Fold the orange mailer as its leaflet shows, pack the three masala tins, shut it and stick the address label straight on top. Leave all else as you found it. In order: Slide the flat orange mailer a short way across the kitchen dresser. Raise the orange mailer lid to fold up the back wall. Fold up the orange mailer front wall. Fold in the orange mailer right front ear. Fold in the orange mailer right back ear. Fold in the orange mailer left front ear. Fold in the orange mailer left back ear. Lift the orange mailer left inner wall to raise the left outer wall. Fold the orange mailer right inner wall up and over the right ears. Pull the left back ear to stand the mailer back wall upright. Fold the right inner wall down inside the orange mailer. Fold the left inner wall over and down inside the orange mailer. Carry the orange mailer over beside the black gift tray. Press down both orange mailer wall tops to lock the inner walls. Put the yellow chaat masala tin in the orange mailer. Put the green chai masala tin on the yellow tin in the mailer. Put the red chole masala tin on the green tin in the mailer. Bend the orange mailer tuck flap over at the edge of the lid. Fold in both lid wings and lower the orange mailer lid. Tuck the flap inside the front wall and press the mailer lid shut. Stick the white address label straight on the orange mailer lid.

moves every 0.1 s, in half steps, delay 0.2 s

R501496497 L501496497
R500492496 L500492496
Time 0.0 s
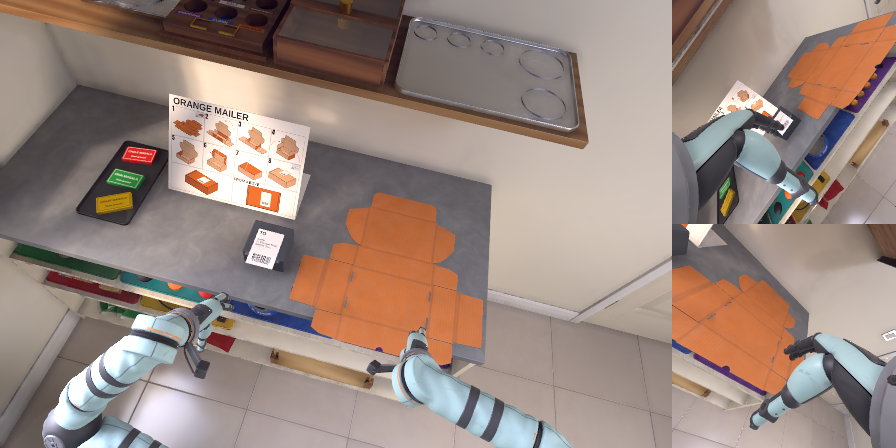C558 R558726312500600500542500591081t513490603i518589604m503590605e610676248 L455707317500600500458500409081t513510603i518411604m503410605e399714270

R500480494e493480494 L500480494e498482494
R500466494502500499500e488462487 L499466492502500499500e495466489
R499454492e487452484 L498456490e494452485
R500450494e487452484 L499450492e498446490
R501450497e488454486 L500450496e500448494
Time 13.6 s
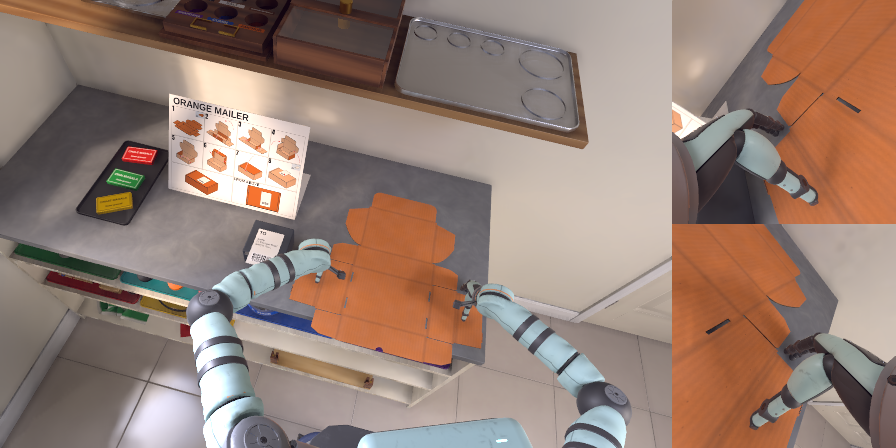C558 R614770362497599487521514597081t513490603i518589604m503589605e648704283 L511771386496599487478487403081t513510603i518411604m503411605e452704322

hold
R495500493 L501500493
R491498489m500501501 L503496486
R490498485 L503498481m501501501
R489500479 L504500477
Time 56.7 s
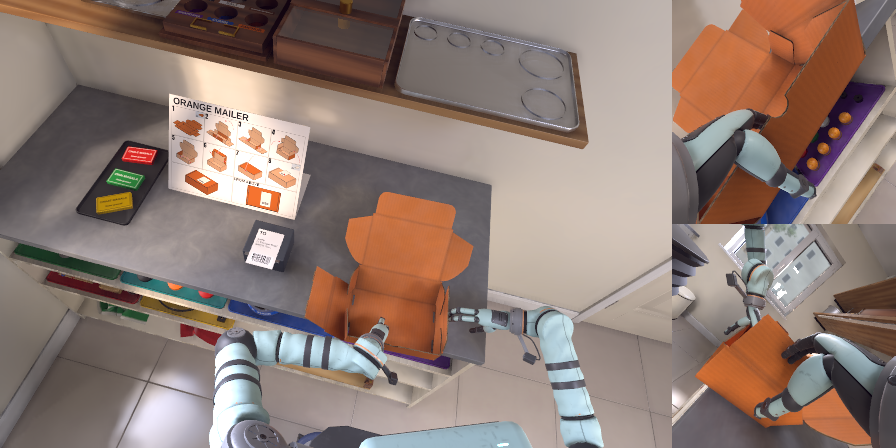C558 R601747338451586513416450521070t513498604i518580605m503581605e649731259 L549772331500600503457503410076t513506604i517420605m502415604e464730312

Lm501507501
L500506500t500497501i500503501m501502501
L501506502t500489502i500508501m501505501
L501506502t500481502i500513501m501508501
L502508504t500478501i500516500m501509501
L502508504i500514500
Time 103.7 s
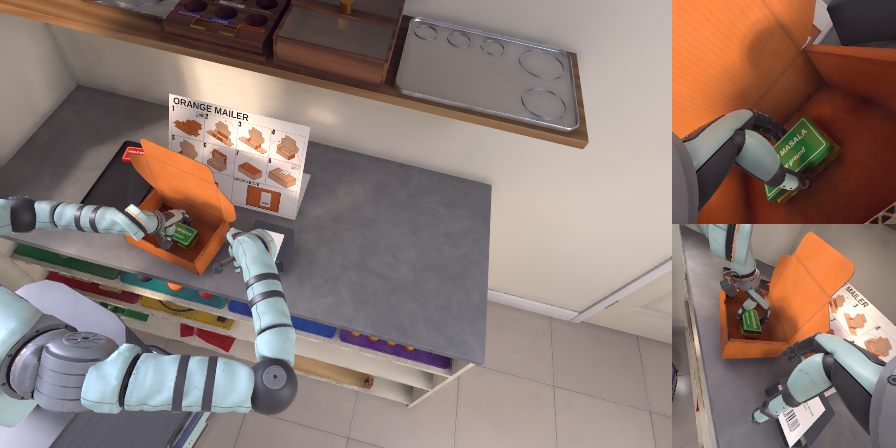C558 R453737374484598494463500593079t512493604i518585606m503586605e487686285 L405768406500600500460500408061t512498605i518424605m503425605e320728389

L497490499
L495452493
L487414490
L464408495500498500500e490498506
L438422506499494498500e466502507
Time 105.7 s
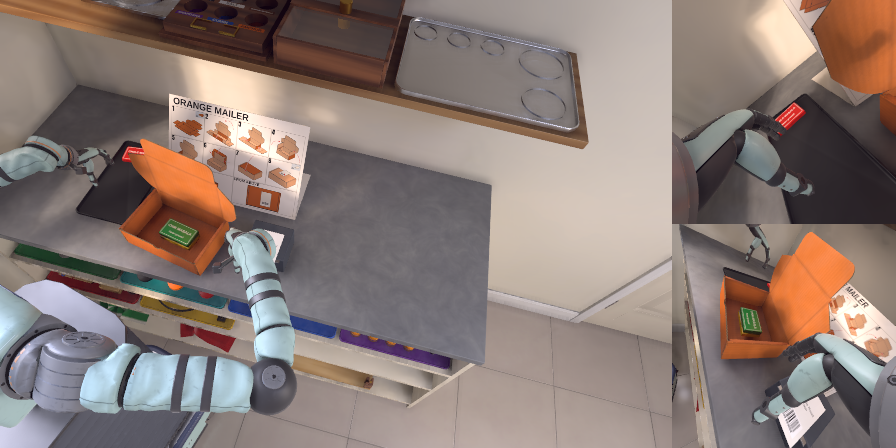C558 R452736374484598494463500593079t512493604i518585606m503586605e487686285 L347749444516599497485499401071t512503605i518419605m503419605e271720388

L536522593503494497500
L540520592501494497500
L539518586501494497500
L525510550
hold
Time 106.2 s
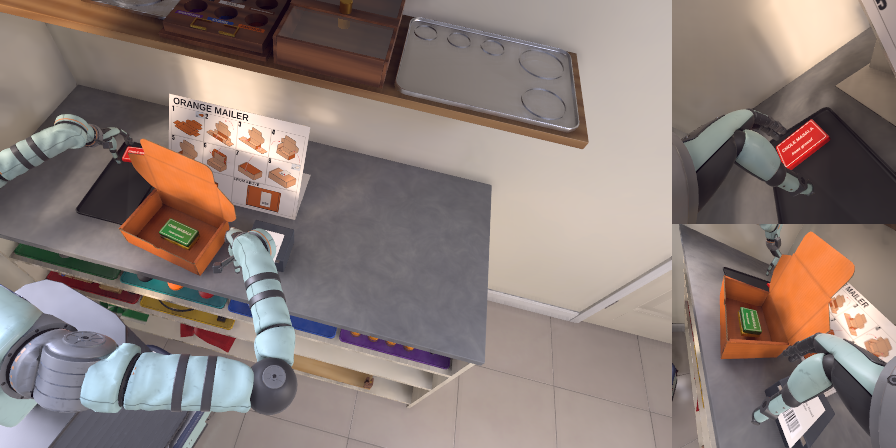C558 R452736374484598494463500593079t512493604i518585606m503586605e487686285 L354755472520598497491499400071t512503605i518419605m503419605e288718398

hold
hold
hold
hold
L502498499
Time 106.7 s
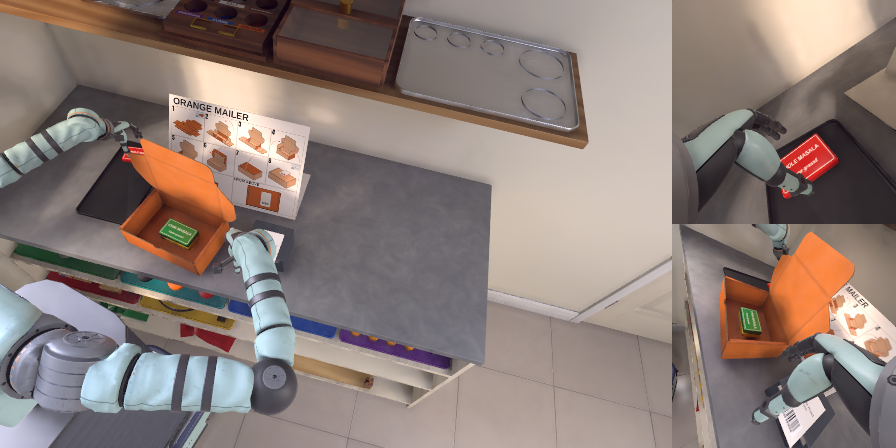C558 R452736373484598494463500593079t512493604i518585606m503586605e487686284 L357757478521598498493500400071t512503605i518419605m503419605e295716401

L502498499
hold
hold
L496532502
L496564506
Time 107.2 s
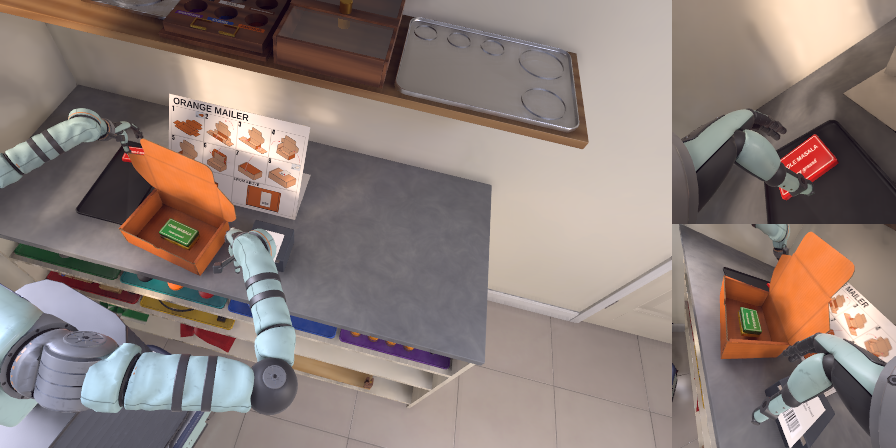C558 R452737374484598494463500593079t512493604i518585606m503586605e487686285 L357757478521598498493500400071t512503605i518419605m503419605e295716401

L497562503
L498546501
L499524498
hold
hold
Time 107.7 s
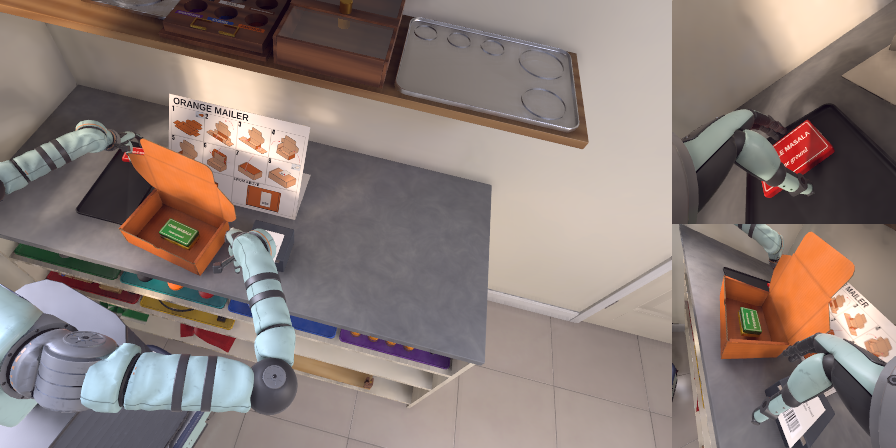C558 R452737374484598494463500593079t512493604i518585606m503586605e487686285 L357770479521598498492500400071t512503605i518419605m503419605e299719399

Lt500498500i500502500m500504501
Lt500493500i500508500m500510501
Lt500489500i500511500m500513501
Lt500490500i500511500m500512500
Lt500491500i500504500m500511500
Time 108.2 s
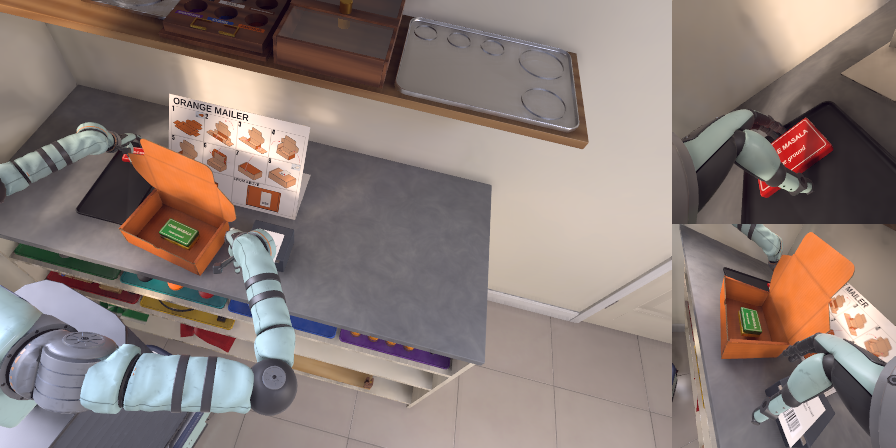C558 R452736374484598494463500593079t512493604i518585606m503586605e487686285 L357771480521598499493501400066t513500605i518422606m503420605e299719399

Lt501491500i500506500m500501500
Lt502478498i499514499m500504500
Lt502467494i499521497m500508499
L497494497i499522497m500509499
L494460490t502468492i499524495m500512498
L488424477499502498500t503468493
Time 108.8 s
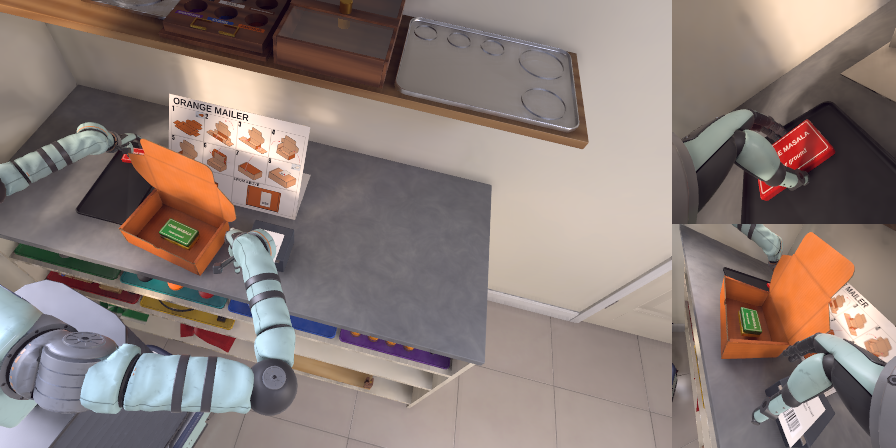C558 R452736373484598494463500593079t512493604i518585606m503586605e487686285 L357771479521598499493501400053t513493605i518428605m504427605e299719399

L481424447499504498500i500524496e438496491
L470442421500504500500
L466458410500506500500
L467464408498506501500
L470468406498506501500
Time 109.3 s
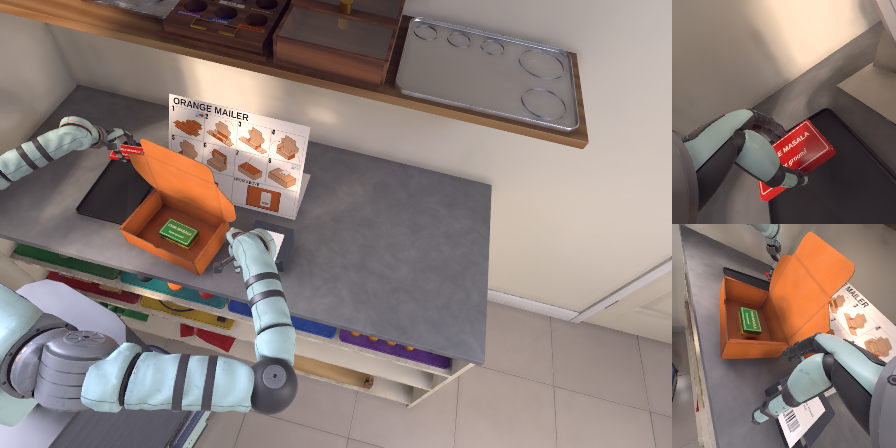C558 R452736374484598494463500593079t512493604i518585606m503586605e487686284 L353757469521598499491501400052t512493605i518429605m504428605e286719396

L478470403498506501500
L496470405498508501500
L515472403497510499500
L533476407498510501500
L547478409498512501500
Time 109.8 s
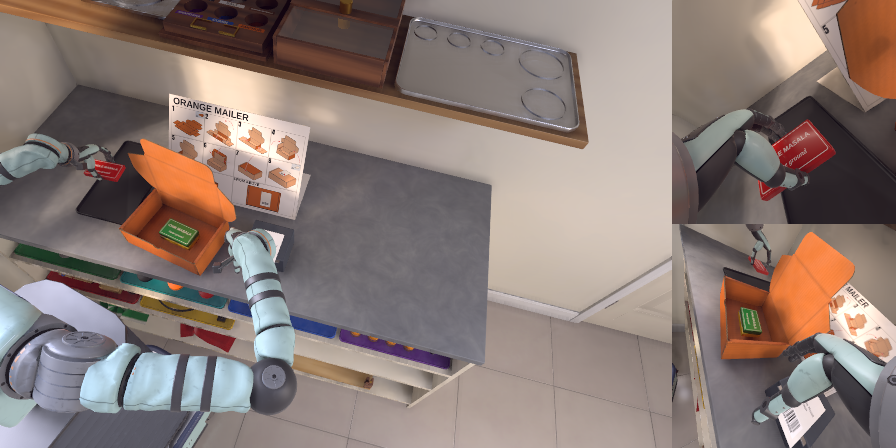C558 R452736374484598494463500593079t512493604i518585606m503586605e487686285 L347749443521598498485501401052t512493605i518429605m504428605e270721386

L556480415500512500500
L563482420500512500500
L573486431497512499500
L583490445497510499500
L591494459500510500500
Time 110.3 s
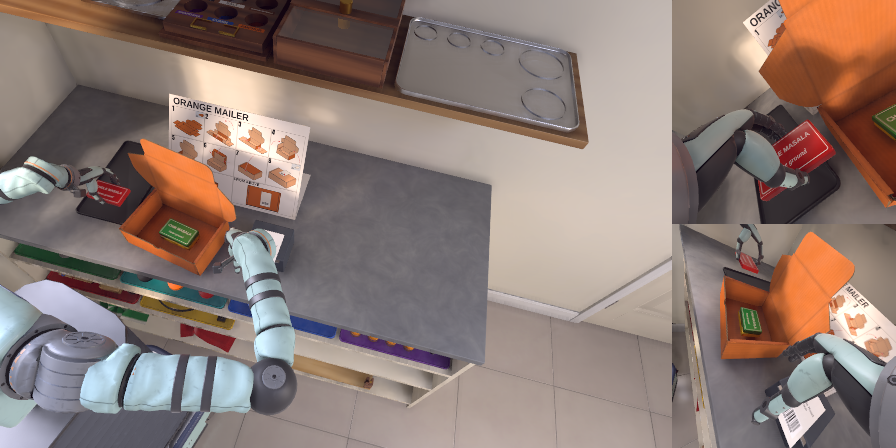C558 R452736374484598494463500593079t512493604i518585606m503586605e487686285 L360744420520598496475501403052t512493605i518429605m504428605e276726385

L594498466500510500500
L596500470499510498500e589502511
L594498470499508498500e586496510
L594498470500508500500
L587500471502508499500
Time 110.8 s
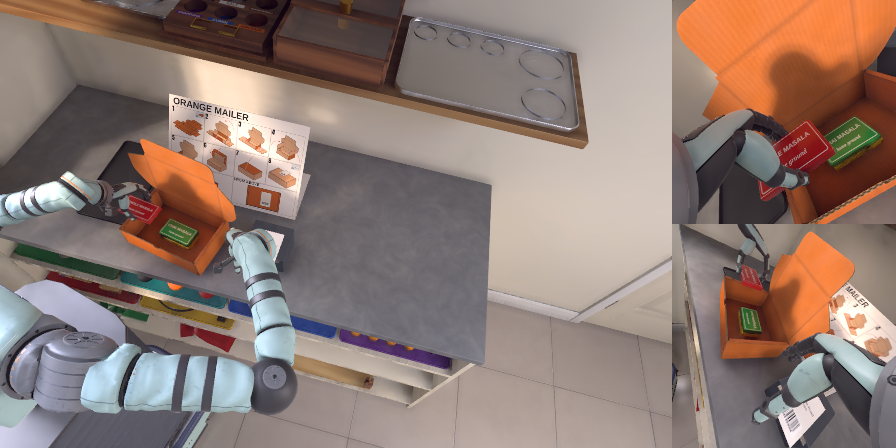C558 R453737374484598494463500593079t512493604i518585606m503586605e487686285 L386744408519598493466500406052t512493605i518429605m504428605e301731388

L551498481501506497500
L513496495
hold
hold
hold
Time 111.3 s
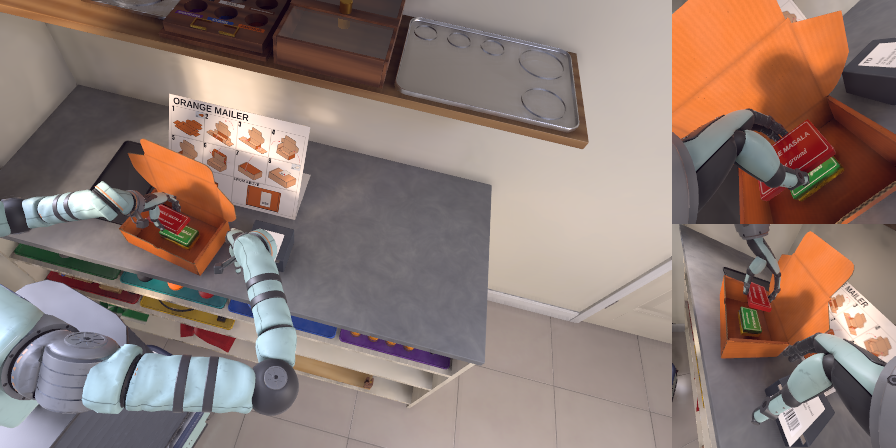C558 R453737373484598494463500593079t512493604i518585606m503586605e487686285 L404744403519598492461500408052t512493605i518429605m504428605e317729389

hold
L496496500
Lt504466492
hold
hold
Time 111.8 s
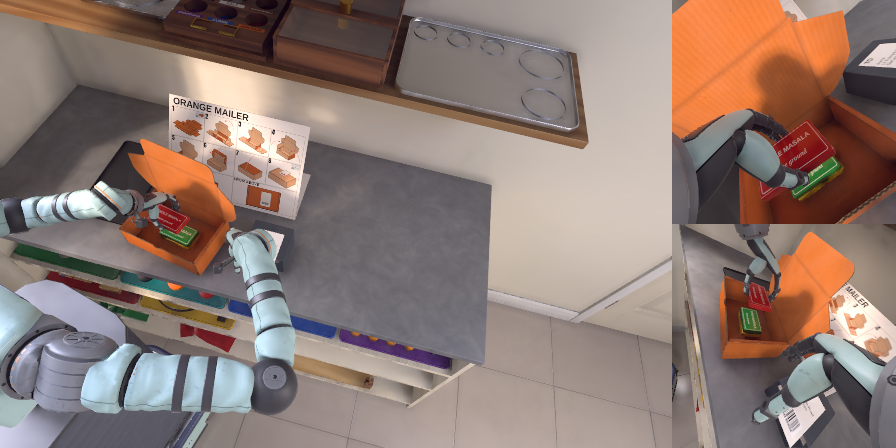C558 R453737374484598494463500593079t512493604i518585606m503586605e487686285 L404744403519598492461500408052t512493605i518429605m504428605e316730389

R499474524511496521500t500504500i500498500m500496500 L502530510
R503452549520494544500 L505564517
R504446559523494551500i500497500 L504574516
R504446559523494551500t500504501 L501572508e486506497
R502446558524494553500t500513501i500493501m500496500 L499558503e490504497
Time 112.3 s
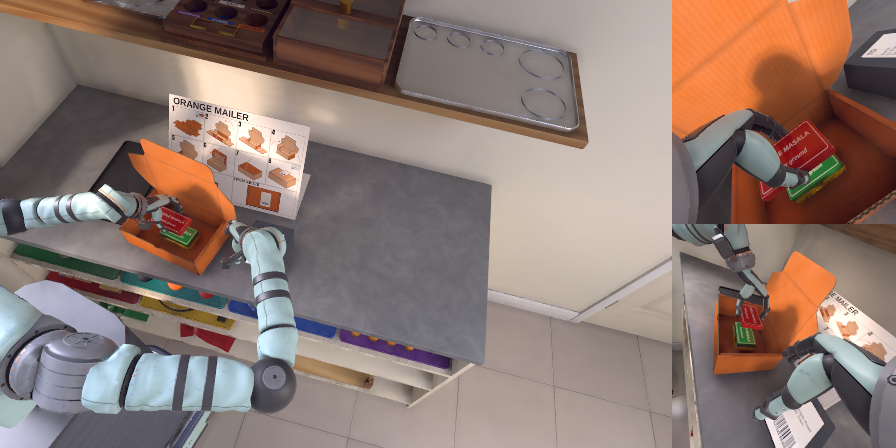C558 R452731379468595500462487592074t513497605i517583606m503583605e486690286 L404751405519598492461500408052t514493605i518429605m504428605e315730388

R500446558526492552500t500501500i500501500m500499500e467570561 L497538499e494504496
R500446558525492550500t500506500i500497500m500497500e452578573 L497518497
R500448558523494551500t500493499i500502499m500501500e441574584 Lt502467493m500510499
R499450561524494553500e434560594
R497454557522494549500e434540594
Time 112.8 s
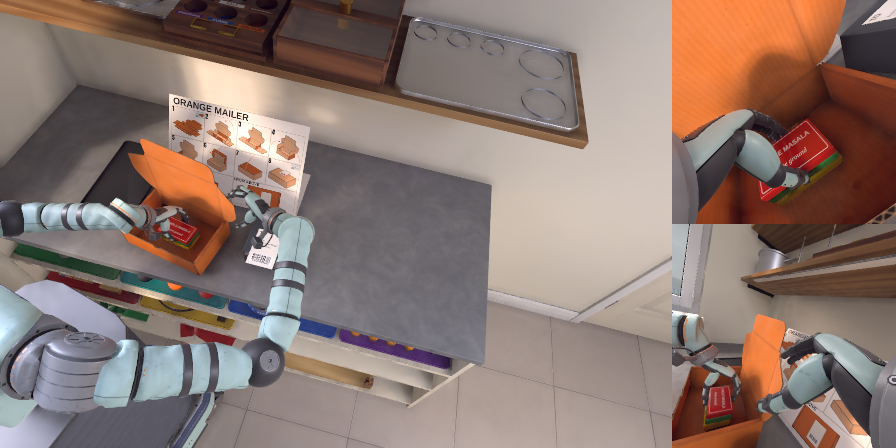C558 R453716396426566515471450582064t513503605i517580606m503580605e478707301 L405764406520598492461501408052t514493605i518429605m504428605e312731387

R497472534514496529500e457518559
R494490511504500509500i500501500
hold
hold
R470510517502500499500e475516519 Lt500467493
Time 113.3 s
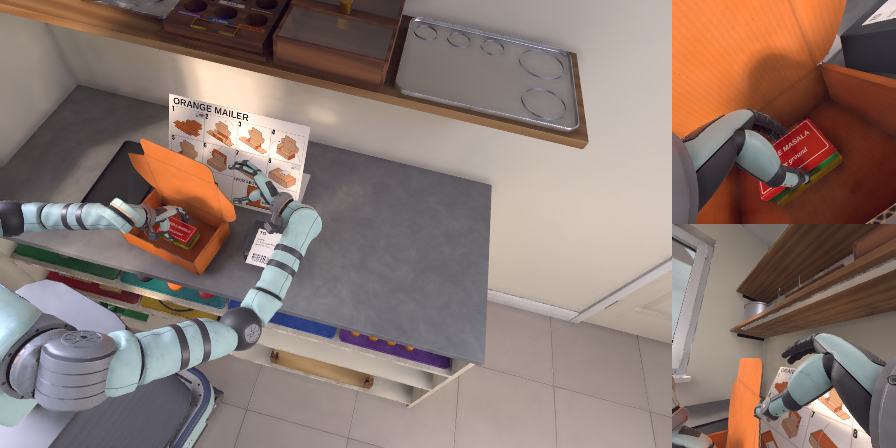C558 R452707407409536519488432572070t512498605i517581605m503581605e466716318 L405764406520598492461501408052t514493605i518429605m504428605e312731387

R440522533e451530533
R429526538502500499500e445530533
R432526534506500498500e454522530
R445520524519500492500
R461512516531500487500
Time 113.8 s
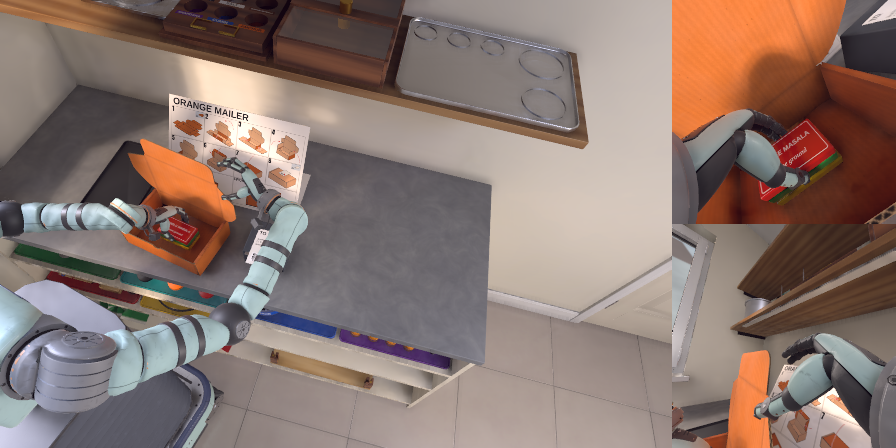C558 R442711413409536519488431571071t512498605i518581605m503581605e457721323 L405764406520598492461501408052t514493605i518429605m504428605e312731387

R479504506544500480500
R490500497551498477500 L497506499
R494498490553492476500t500505501i500497501m500498500
R491496482553486476500t500514501i500491501m500495500
R488498481552484474500t500527500i500483501m500491500
